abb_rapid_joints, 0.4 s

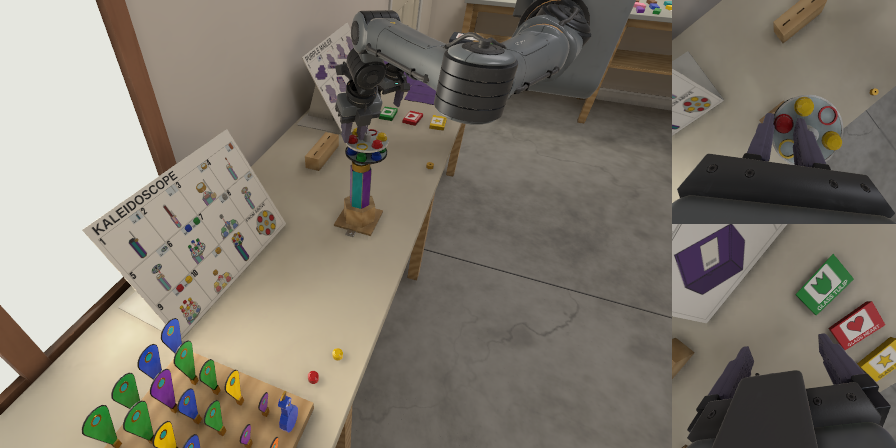R joints 9 11 -20 108 17 -107 38, 479 -205 93, 16 -10 -98, -56 -83 -1, 94. L joints 112 77 -111 127 -67 4 -88, 418 304 259, 22 -26 -94, -76 -65 0, 29. Torso joints 467. Base. Camera 106 1159 778, 29 -68 -67, -92 -38 -1
T_ROB_R: MoveAbsJ [9.5,10.6,-20.4,107.7,17.2,-107.0,37.7], vmax, fine, tool0;
T_ROB_R: g_MoveTo 94.0;
T_ROB_L: MoveAbsJ [111.6,76.8,-110.6,127.0,-67.4,4.0,-88.3], vmax, fine, tool0;
T_ROB_L: g_MoveTo 29.4;
Set_torso [467.5];
Set_base [0.0,0.0,0.0];

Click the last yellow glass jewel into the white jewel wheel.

T_ROB_L: MoveAbsJ [113.0,83.3,-108.5,126.7,-74.0,4.8,-89.3], vmax, fine, tool0;
Set_base [0.2,-0.2,0.0];
